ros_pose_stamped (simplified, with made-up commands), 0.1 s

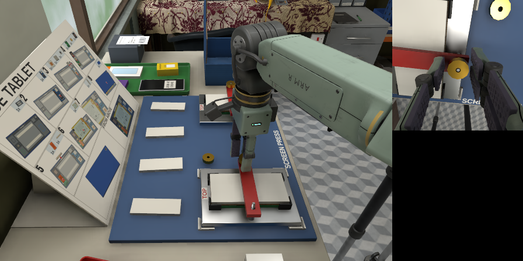R 580 -158 897, 0 0 -100, -15 -99 0, 34. Camera 792 234 1333, -20 -74 -64, -96 27 -1
pose: {position: {x: 0.5798, y: -0.1578, z: 0.8973}, orientation: {x: -0.997, y: 0.076, z: -0.001, w: 0.001}}
gripper: {position: 0.0343}

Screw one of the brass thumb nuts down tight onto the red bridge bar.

pose: {position: {x: 0.5784, y: -0.1559, z: 0.8974}, orientation: {x: -0.980, y: -0.201, z: 0.000, w: 0.001}}
